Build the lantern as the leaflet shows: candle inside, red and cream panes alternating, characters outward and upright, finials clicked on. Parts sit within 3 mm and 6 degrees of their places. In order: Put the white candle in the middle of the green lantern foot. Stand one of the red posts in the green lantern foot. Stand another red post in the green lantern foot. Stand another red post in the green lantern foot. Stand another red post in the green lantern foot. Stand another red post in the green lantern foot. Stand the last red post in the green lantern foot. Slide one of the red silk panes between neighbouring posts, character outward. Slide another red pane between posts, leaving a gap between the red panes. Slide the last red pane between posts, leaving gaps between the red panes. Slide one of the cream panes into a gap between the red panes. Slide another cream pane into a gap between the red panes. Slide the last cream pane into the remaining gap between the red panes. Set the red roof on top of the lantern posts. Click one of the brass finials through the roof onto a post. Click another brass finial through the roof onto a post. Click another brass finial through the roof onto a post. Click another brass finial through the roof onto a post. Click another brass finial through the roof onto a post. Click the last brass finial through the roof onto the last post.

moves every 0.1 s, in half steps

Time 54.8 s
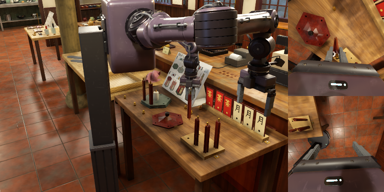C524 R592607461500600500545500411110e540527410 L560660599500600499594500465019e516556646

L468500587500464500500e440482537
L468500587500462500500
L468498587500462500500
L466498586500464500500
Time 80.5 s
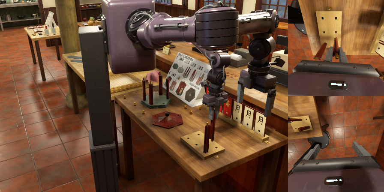C524 R592607461500600500545500411110e540526411 L580661544501600500593500536019e548559600

L457492590500528500500e482474579
L455494596500530502500e474474583
L455496596500530502500
L455496596500532500500
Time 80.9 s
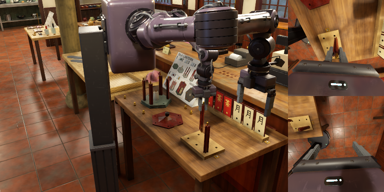C524 R592607461500600500545500411110e540526410 L571660565500600499599500514019e542553620

L455498596500532500500
L455498596500530500500
L455498596500530500500e449472564
L457498596500530500500e445472559
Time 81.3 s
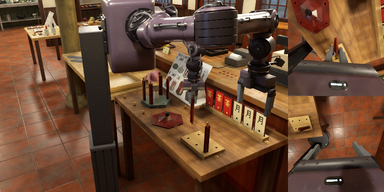C524 R592607461500600500545500411110e540526410 L561660587500600499599500490019e530548636

L455498596500530500500
L455498596500530500500e423492558
L457498596500532500500e417496554
L453500596500532500500e412504546
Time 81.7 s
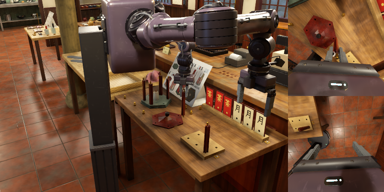C524 R592607461500600500545500411110e540527410 L552660608500600499594500466019e513545650

L455498596500530500500e410500540
L455498596502530500500e414500530
L457498594502532498500
L455498594500532500500
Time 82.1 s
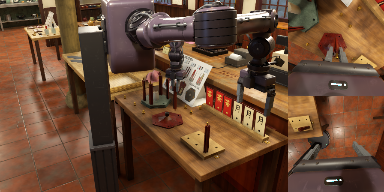C524 R592607461500600500545500411110e540527410 L543660627500600500585500447019e492545657

L457498594500530500500
L457498594500530500500
L457498592500532500500
L457498590502530500500
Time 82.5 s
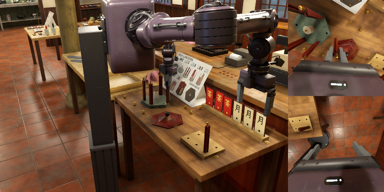C524 R592607461500600500545500411110e540526411 L533660651500600499568500427019e476543659

L462498578502526498500
L471502563500522500500
L482512537500514500500
L491520518
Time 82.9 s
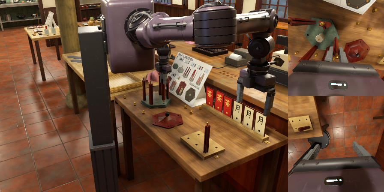C524 R592607462500600500545500411110e540526411 L527662663500600499557499418019e471543658

L496514504
hold
L498498498
hold
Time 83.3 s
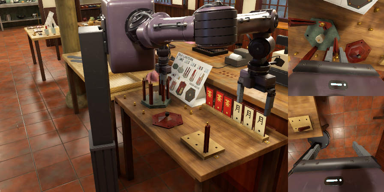C524 R592607462500600500545500411110e540526411 L527663663500600499557499418019e471543658

L498498498500502500500
hold
L500500498
L500504496
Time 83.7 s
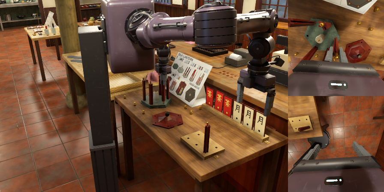C524 R592607462500600500545500411110e540526411 L527663663500600499557499418019e472543658

L498508496
L496508498
L496508498
L498510498
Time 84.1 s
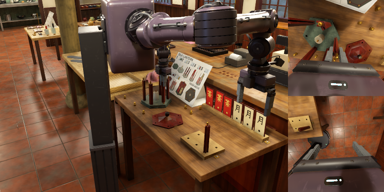C524 R592607461500600500545500411110e540526411 L527666663500600499557499418019e473544659

L500512498
L500512498
L498508498
L498502498
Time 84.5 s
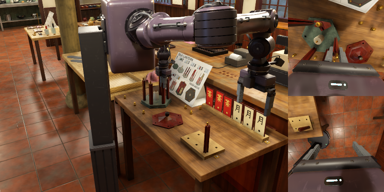C524 R592607462500600500545500411110e540526411 L527668662500600500557500418019e475544659

hold
hold
L498500500500500500517
hold
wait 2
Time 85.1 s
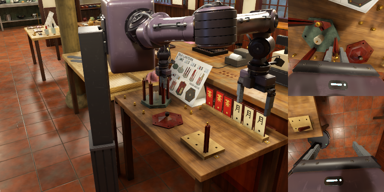C524 R592607461500600500545500411110e540526411 L527668663500600500557500418030e475544659

hold
L498498498
L498486498
L498462498
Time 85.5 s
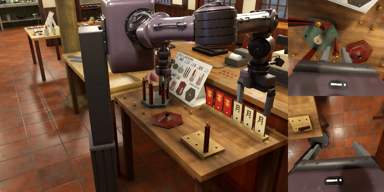C524 R592607462500600500545500411110e540526411 L527666662500600500557500418036e475544659

L498442498
L498430496
L503432484
L510444464
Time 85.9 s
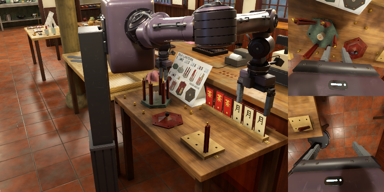C524 R591607461500600500545500411110e540526411 L528652660500600500557500418036e466542658

L517460441
L524478421500502500500
L527494407
L529500403500502500500
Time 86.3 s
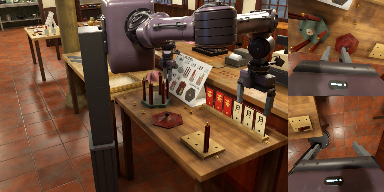C524 R592607461500600500545500411110e540526411 L534648642500600500556500417036e469542658

L527502403498504500500
L527502403
L527502403500502500500
L527502401e591506490
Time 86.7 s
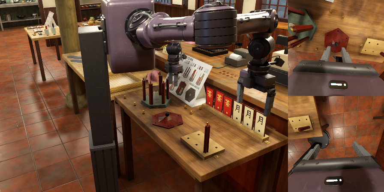C524 R592607461500600500545500411110e540526411 L539648623500600500554500416036e484544658

L527502403500502500500
L529502403500504500500
L527504403
L529502403
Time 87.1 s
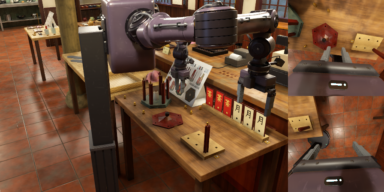C524 R592607461500600500545500411110e540526411 L547649599500600500553500415036e505546653

L527502405500502500500e592514453
L527502405500504498500e589510446
L527502405
L527502405500502500500
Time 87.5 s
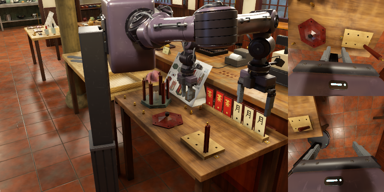C524 R592607461500600500545500411110e540526411 L554650577500600500551500414036e525550641

L527502405
L527502405498504500500
L527502405
L527504405500502500500
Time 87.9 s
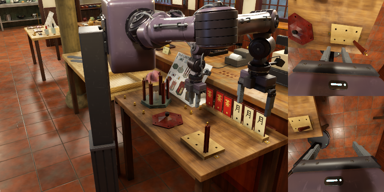C524 R592607461500600500545500411110e540526410 L560651555500600500549500413036e539554624

L527502405500502498500
L527502405e541502404
L524502411500502500500e537484404
L524500419500504500500e526486411
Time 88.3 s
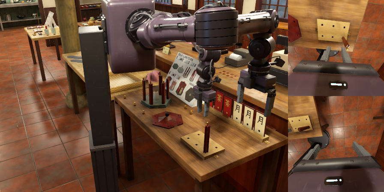C524 R592607461500600500545500411110e540526411 L567652534500600500548500412036e548555602

L519500435e513498431
L512500455e506504450
L505500472e504502466
L500498490
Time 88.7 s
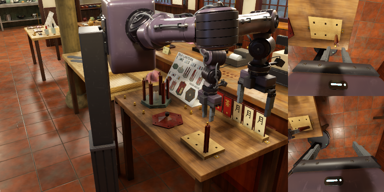C524 R592607461500600500545500411110e540526411 L570652525500600500547500412036e551555590

hold
hold
hold
L500520504
